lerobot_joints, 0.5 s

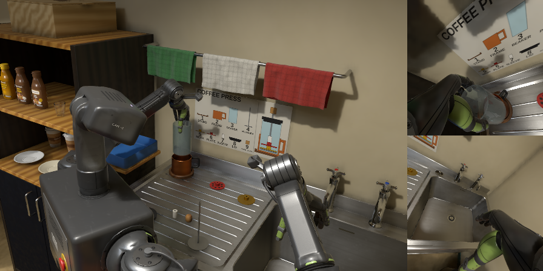R joints 88 59 -53 122 -105 102 -125, 438 -241 288, 0 0 -100, 100 0 0, 96, tips 15 -12 123, 21 106 124, 4 106 125, -13 107 122, -28 104 102. L joints 84 54 -51 64 45 -91 39, 590 531 253, 0 -1 -100, -74 -67 0, 77, tips 16 -3 125, 21 -94 126, 4 -95 126, -13 -89 122, -27 -91 108. Torso joints 461. Base. Camera -173 -671 832, 54 74 -40, 82 -57 4
{"right_j1.pos": 88.0, "right_j2.pos": 58.6, "right_j3.pos": -52.7, "right_j4.pos": 121.6, "right_j5.pos": -105.2, "right_j6.pos": 102.0, "right_j7.pos": -125.1, "right_grip.pos": 100, "right_thumb_x.pos": 15.0, "right_thumb_y.pos": -12.0, "right_thumb_z.pos": 123.1, "right_index_x.pos": 21.1, "right_index_y.pos": 105.6, "right_index_z.pos": 124.2, "right_middle_x.pos": 4.0, "right_middle_y.pos": 106.3, "right_middle_z.pos": 125.3, "right_ring_x.pos": -12.5, "right_ring_y.pos": 106.7, "right_ring_z.pos": 121.6, "right_little_x.pos": -28.1, "right_little_y.pos": 104.4, "right_little_z.pos": 102.2, "left_j1.pos": 84.2, "left_j2.pos": 54.3, "left_j3.pos": -51.0, "left_j4.pos": 63.8, "left_j5.pos": 44.7, "left_j6.pos": -90.5, "left_j7.pos": 39.1, "left_grip.pos": 80, "left_thumb_x.pos": 15.6, "left_thumb_y.pos": -2.8, "left_thumb_z.pos": 125.0, "left_index_x.pos": 21.3, "left_index_y.pos": -94.2, "left_index_z.pos": 125.9, "left_middle_x.pos": 4.0, "left_middle_y.pos": -95.2, "left_middle_z.pos": 125.6, "left_ring_x.pos": -12.5, "left_ring_y.pos": -89.3, "left_ring_z.pos": 121.7, "left_little_x.pos": -27.4, "left_little_y.pos": -91.4, "left_little_z.pos": 108.2, "t1.pos": 461.0, "forward.pos": 0.0, "left.pos": 0.0, "turn_left.pos": 0.0}

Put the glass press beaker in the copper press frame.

{"right_j1.pos": 88.0, "right_j2.pos": 58.7, "right_j3.pos": -52.6, "right_j4.pos": 121.7, "right_j5.pos": -105.1, "right_j6.pos": 102.1, "right_j7.pos": -125.1, "right_grip.pos": 100, "right_thumb_x.pos": 14.9, "right_thumb_y.pos": -12.0, "right_thumb_z.pos": 123.1, "right_index_x.pos": 21.1, "right_index_y.pos": 105.6, "right_index_z.pos": 124.3, "right_middle_x.pos": 3.9, "right_middle_y.pos": 106.3, "right_middle_z.pos": 125.3, "right_ring_x.pos": -12.6, "right_ring_y.pos": 106.7, "right_ring_z.pos": 121.6, "right_little_x.pos": -28.2, "right_little_y.pos": 104.3, "right_little_z.pos": 102.2, "left_j1.pos": 84.0, "left_j2.pos": 52.0, "left_j3.pos": -51.3, "left_j4.pos": 55.4, "left_j5.pos": 42.5, "left_j6.pos": -85.3, "left_j7.pos": 36.4, "left_grip.pos": 65, "left_thumb_x.pos": 16.2, "left_thumb_y.pos": -22.4, "left_thumb_z.pos": 124.8, "left_index_x.pos": 21.1, "left_index_y.pos": -83.6, "left_index_z.pos": 127.0, "left_middle_x.pos": 4.2, "left_middle_y.pos": -89.7, "left_middle_z.pos": 125.6, "left_ring_x.pos": -12.7, "left_ring_y.pos": -86.4, "left_ring_z.pos": 121.7, "left_little_x.pos": -27.4, "left_little_y.pos": -91.6, "left_little_z.pos": 108.2, "t1.pos": 461.0, "forward.pos": 0.0, "left.pos": 0.0, "turn_left.pos": 0.0}
